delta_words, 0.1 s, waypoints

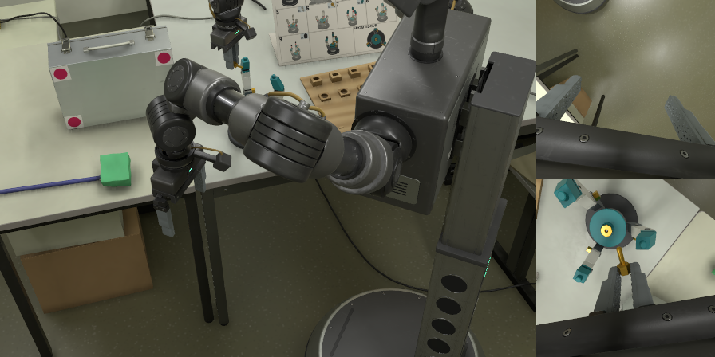R -137 1220 1646, 1 100 0, -53 1 -85, 15. L -187 1011 921, 0 100 0, -42 0 -91, 110. Base. Camera 1494, -2 71 70, 100 3 0

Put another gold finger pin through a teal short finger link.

R left 48 down 28 near 5 cw 13 close 15 L down 1 away 1 tipaway 0 B501500500
